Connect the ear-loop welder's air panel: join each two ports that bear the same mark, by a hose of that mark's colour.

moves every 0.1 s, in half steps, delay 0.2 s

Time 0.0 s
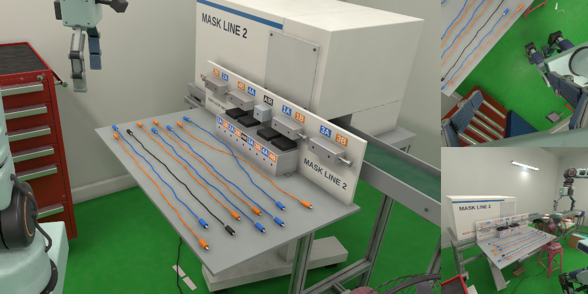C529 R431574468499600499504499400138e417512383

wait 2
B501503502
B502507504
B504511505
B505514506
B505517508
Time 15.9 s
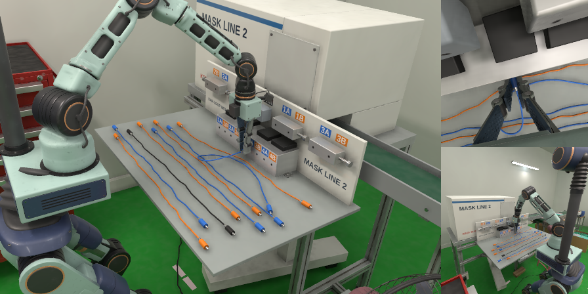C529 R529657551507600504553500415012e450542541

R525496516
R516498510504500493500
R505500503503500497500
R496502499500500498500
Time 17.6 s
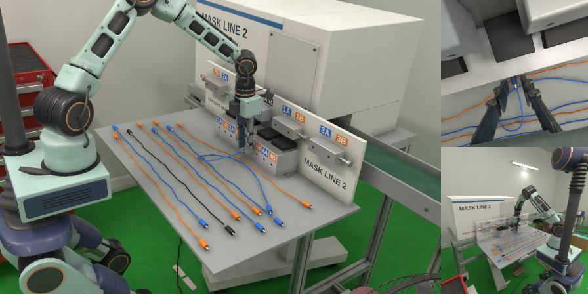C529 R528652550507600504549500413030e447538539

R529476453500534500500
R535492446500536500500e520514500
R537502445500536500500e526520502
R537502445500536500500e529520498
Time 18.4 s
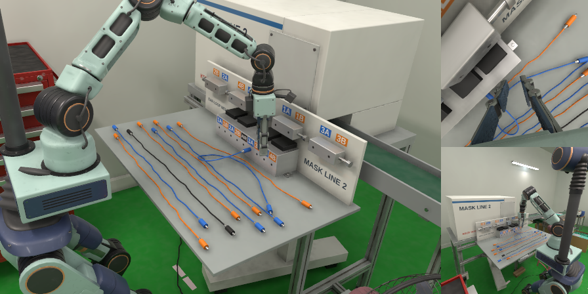C529 R541646529508600500499500400030e455542537

R539506443500538500500
R538506441500538500500
R538508441498536500500
R536506447498534500500
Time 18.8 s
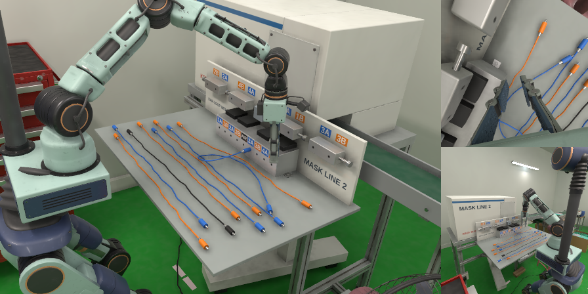C529 R548645518508600499474501403030e460545535

R536506447498534500500e537534490
R536510447500536498500e538536488
R536512447500536498500
R535514446500536500500
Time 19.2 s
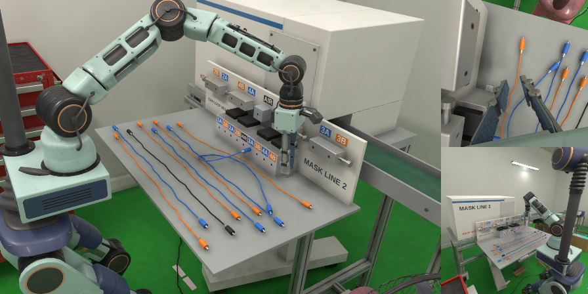C529 R557647505507600495449500414030e469552532

R534516448500534500500
R532518450500532500500
R525514462500524498500
R515508477500516498500
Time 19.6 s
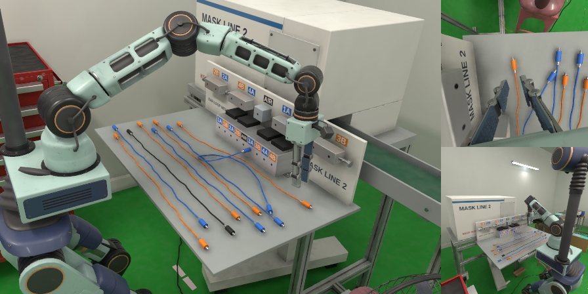C529 R565651492505600494426499433030e480563524

R508502490
hold
hold
R500504500
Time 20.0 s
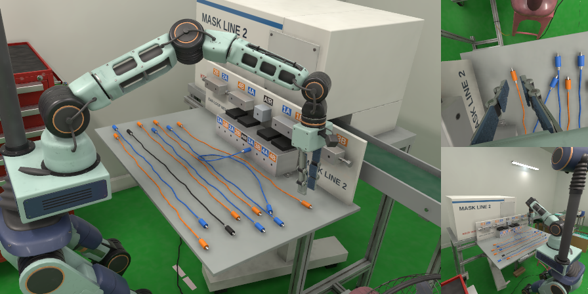C529 R567652489505600494421500438030e482565522

R500516500
R502532500500498500500
R502542500
R500546500500498500500
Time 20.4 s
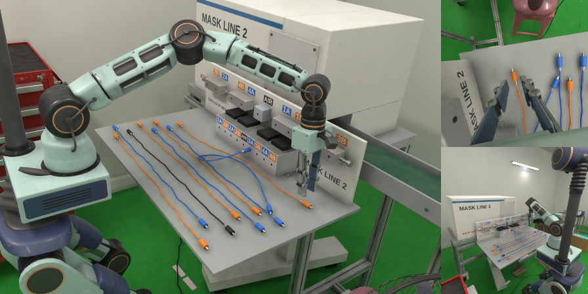C529 R567655489505600494422500438030e483566522

R498540500
R500528498
R500514500
hold
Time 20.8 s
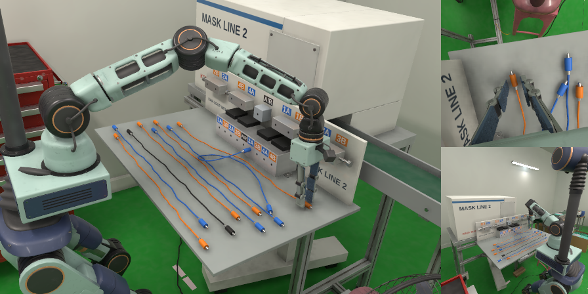C529 R567663489505600494422500437030e484569522

hold
R502500500500500500470
hold
R500500500
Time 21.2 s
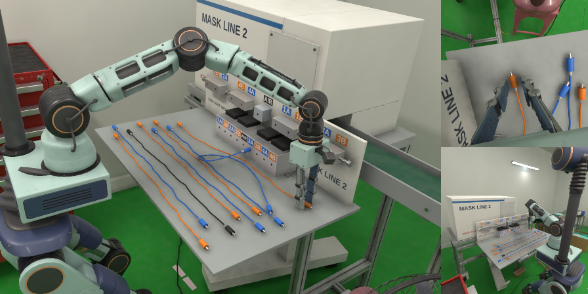C529 R567664489505600494422500437027e484570522

hold
hold
hold
hold
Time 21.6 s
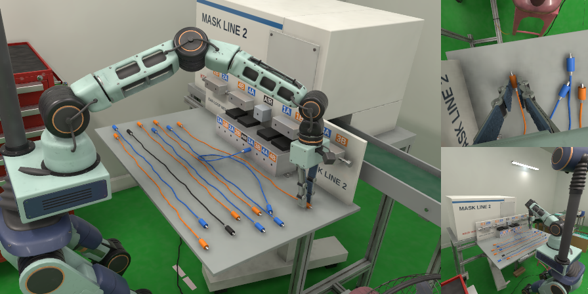C529 R567664489505600494422500437012e484570522

hold
R498474500e494492507
R494448499500498500500
R484434500500486500500
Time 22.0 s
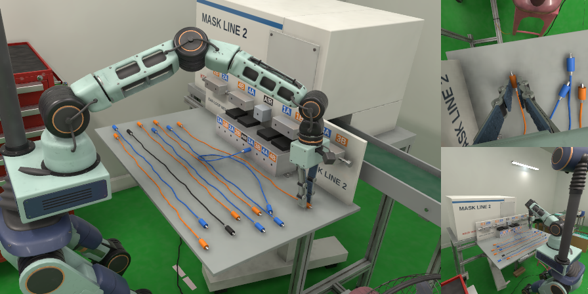C529 R567662489505600494422500437012e484569523

R475434501500476500500
R470444506498468500500
R470458508498464502500
R469468511500464502500
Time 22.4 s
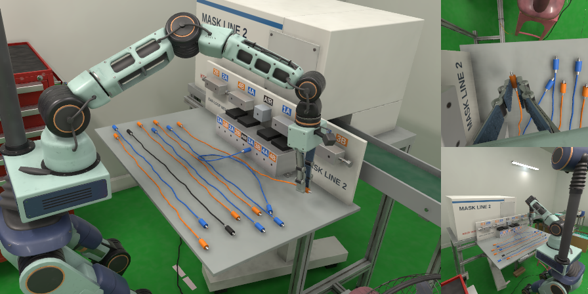C529 R562648490507600495434501425012e478558524

R468472515500464502500
R467480521500462500500
R466486525500462500500e467468509
R462492531500464502500
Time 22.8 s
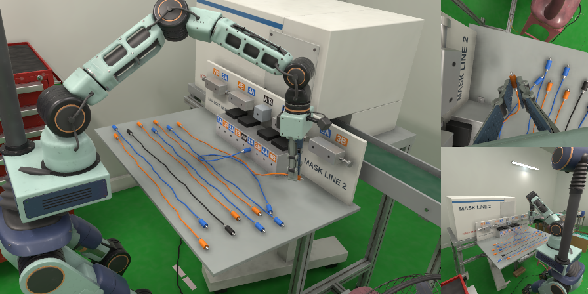C529 R555643493508600496458500409012e470548525

R463500537500464502500
R462506541500464502500
R462510543500464500500
R461514547500462500500
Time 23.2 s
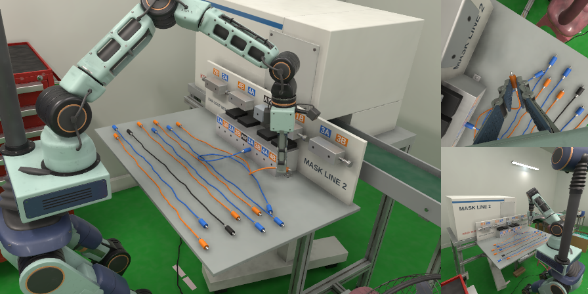C529 R547642501508600499484500401012e463542527

R459514546500462502500
R463516547500464502500
R467518548500464500500
R478522544500464500500e486496507
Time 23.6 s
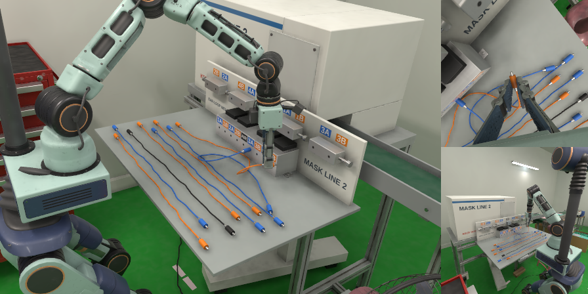C529 R539646511508600501514500401012e456537528

R488528544502464500500e498506508
R501536541500464500500
R509536535500468500500
R512530527500474500500
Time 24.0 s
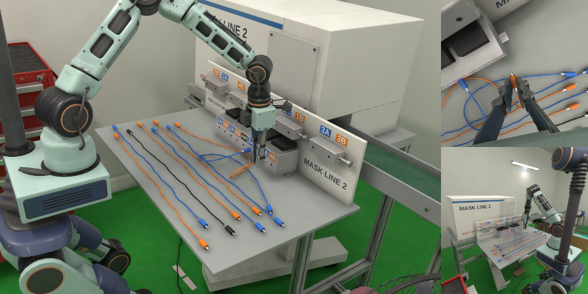C529 R535651520508600503537500407012e454537529

R510522521500480500500
R504512509
hold
R500500500
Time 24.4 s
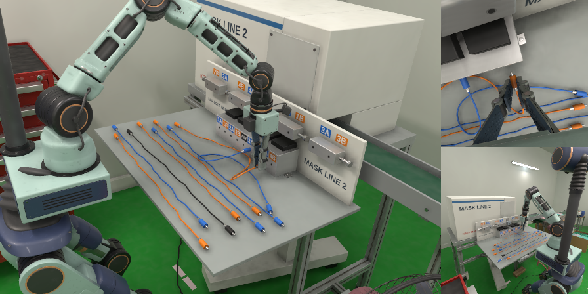C529 R538657525507600504553500415012e458540530

hold
hold
hold
R512502501
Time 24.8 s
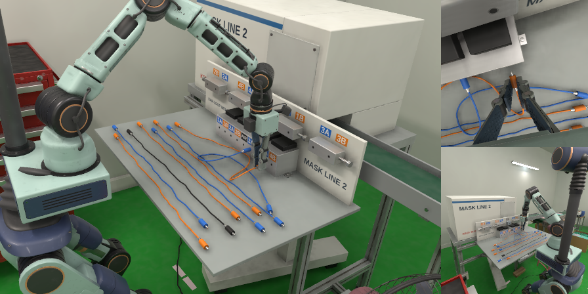C529 R538657525507600504553500415012e458541530

R524502501
R524502503
R519500506502500498500
R520498513503500497500
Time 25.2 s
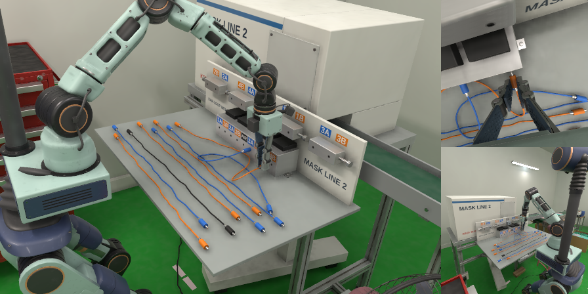C529 R542657526507600504553500415012e461543530

R527496516503500495500
R534494522504500493500
R539494525505500489500
R539494525
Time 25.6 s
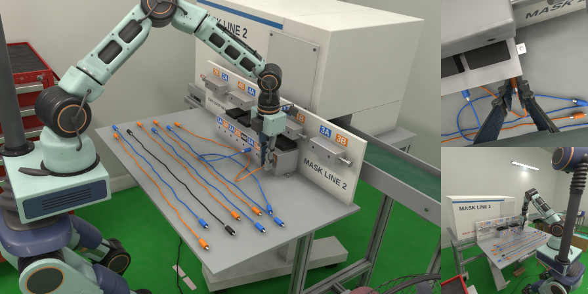C529 R543657526506600505553501415012e463545530

hold
R522494513504500491500
R511496507501500494500
R502498500501500496500
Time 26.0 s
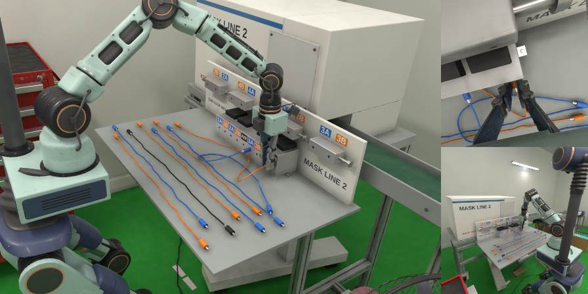C529 R544657527506600505553501415012e463545530

R495500497500500498500
R493500496500500500500
hold
hold
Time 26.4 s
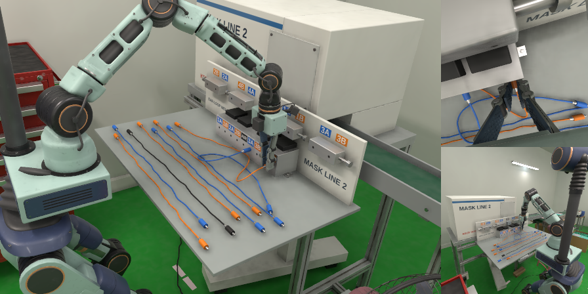C529 R544657527507600504553500415012e463544530

R493500496500500502518
hold
hold
hold
hold
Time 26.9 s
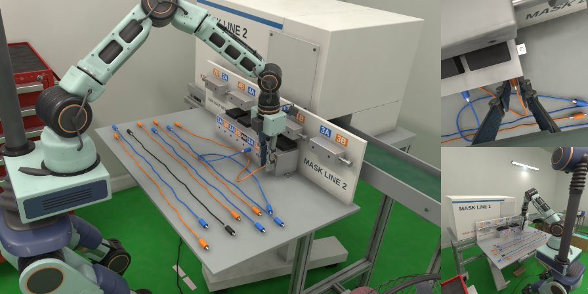C529 R543657526506600504553500415031e462544530

hold
R500486500500504500500
R498460500500512498500e480484506
R498446491500520498500
R497450477500530500500
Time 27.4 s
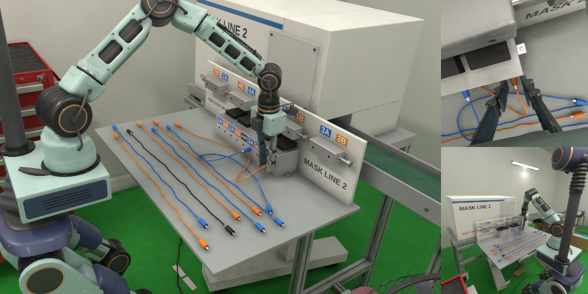C529 R543655526507600504551500414030e460542530

R500468463500536500500
R502484453500538500500
R503498449500538500500
R504502446500538500500
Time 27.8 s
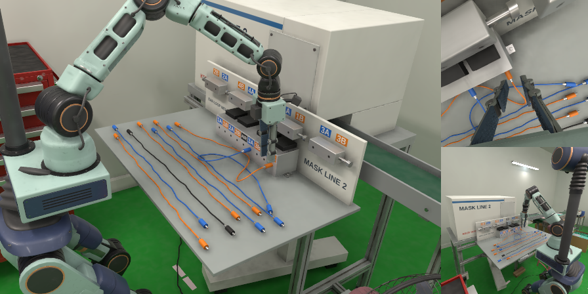C529 R542646521508600503530500405030e458539530

R502500445500538500500
R502500447500538500500
R503500449500538500500e510510502
R503500449500538500500
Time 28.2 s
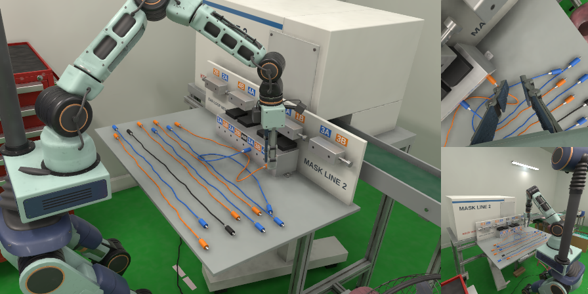C529 R543646509509600500501500400030e459540528

R504500448500538500500
R502502447500536500500
R501504449500536502500
R501504449500538500500
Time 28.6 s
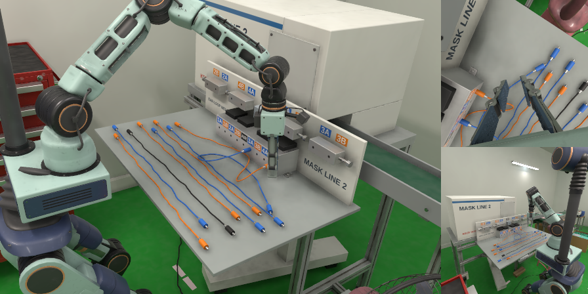C529 R544646497509600498471500404030e462542527

R504506448500538500500
R503510449500538500500
R503512449498538500500
R503512449498538500500e523524497
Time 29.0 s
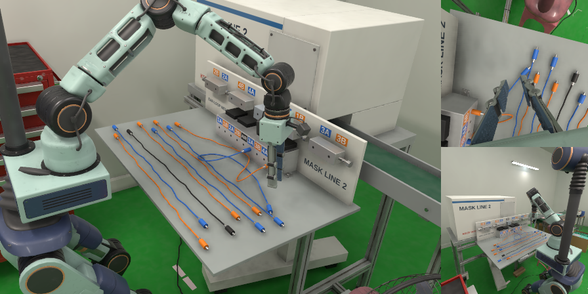C529 R544647486507600496445500416030e467545525

R503514449500536500500e526526495
R503516451500536500500
R501514457500532500500
R501510467500524500500
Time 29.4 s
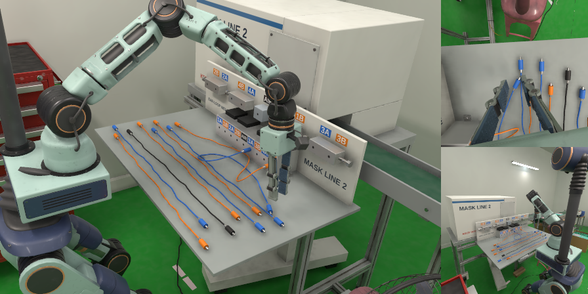C529 R545650475505600494424500435030e472550524

R502506480500514500500
hold
R500500500
hold
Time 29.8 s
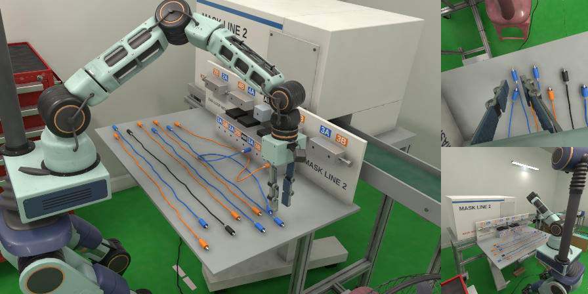C529 R545652469504600493415500448030e475552522

hold
R500518500
R498534500500498500500
R498544500
R498544500
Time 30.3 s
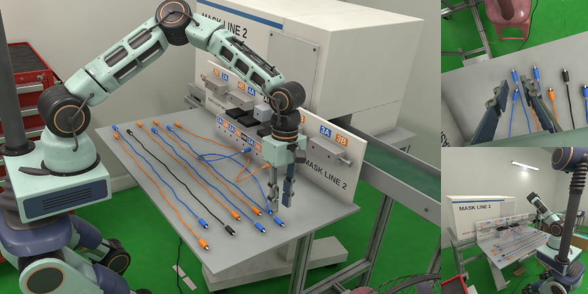C529 R545654469504600493415500448030e476554522

R500540500
R502528500
R500514500
hold
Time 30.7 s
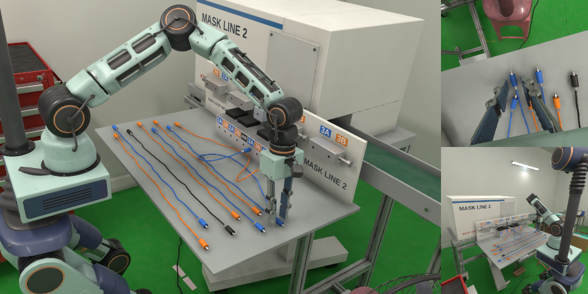C529 R545663469504600493415500447030e478557522

R500500500
R500500500500500500470
hold
hold
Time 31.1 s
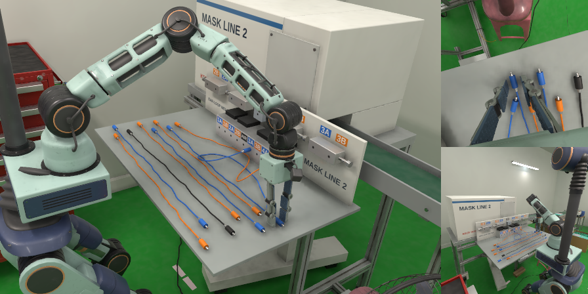C529 R545664469504600493415500447029e478557522

hold
hold
hold
hold
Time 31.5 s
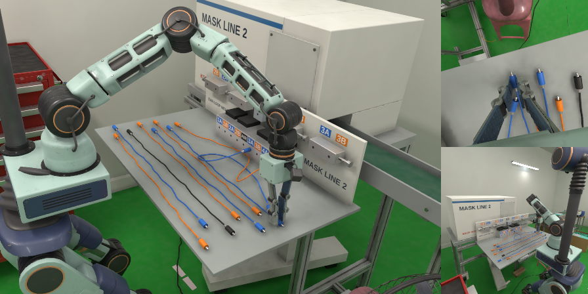C529 R545664469504600493415500447013e478557522

hold
R500474502500492500500e491490504
R499446504500484500500
R494434517500474500500
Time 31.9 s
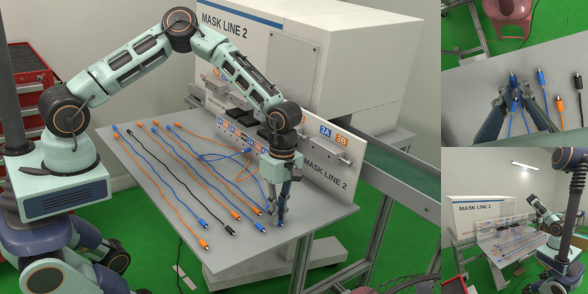C529 R545664469504600493416500446012e478557522

R493434531500466500500
R491440541500464500500
R490448545500462500500
R489462549500462502500
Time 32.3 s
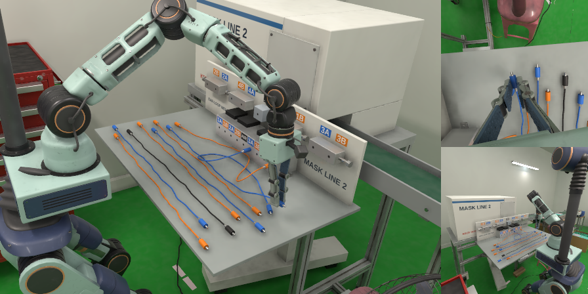C529 R543648475507600494431501427012e469546523

R486474552500462502500e466476515
R485486558500462500500
R485492560500462500500
R482502562500462502500
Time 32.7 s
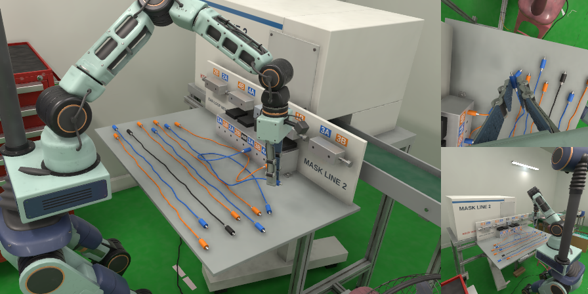C529 R540642487508600496456500410012e461540525

R482508564500462500500
R479510567500462500500
R479510565500462500500
R481512566502464500500
